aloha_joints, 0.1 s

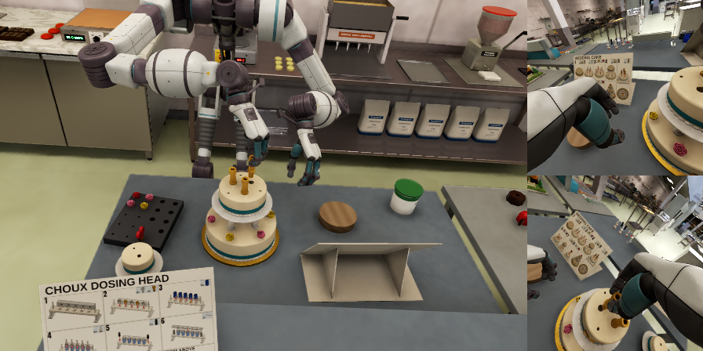R joints 99 19 -81 102 52 -73 51, 694 175 330, -1 1 -100, 84 54 0, 13, tips 21 41 153, 30 73 155, 5 75 154. L joints 19 37 -3 131 14 -85 70, 593 329 191, 24 -26 -94, -76 -65 -1, 37, tips 22 -29 154, 30 -87 155, 6 -87 154. Torso joints 494. Base. Camera 1684 205 1021, -79 1 -61, -5 100 8
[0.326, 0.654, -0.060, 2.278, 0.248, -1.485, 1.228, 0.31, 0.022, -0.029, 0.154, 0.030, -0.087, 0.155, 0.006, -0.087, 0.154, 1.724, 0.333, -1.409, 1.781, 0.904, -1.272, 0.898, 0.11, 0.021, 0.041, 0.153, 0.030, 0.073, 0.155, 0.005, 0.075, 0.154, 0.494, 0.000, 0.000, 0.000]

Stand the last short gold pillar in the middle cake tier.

[0.326, 0.654, -0.061, 2.278, 0.247, -1.485, 1.229, 0.31, 0.022, -0.029, 0.154, 0.030, -0.087, 0.155, 0.006, -0.086, 0.154, 1.718, 0.334, -1.411, 1.782, 0.895, -1.268, 0.901, 0.00, 0.023, 0.055, 0.149, 0.029, 0.062, 0.151, 0.006, 0.071, 0.152, 0.494, 0.000, 0.000, 0.000]
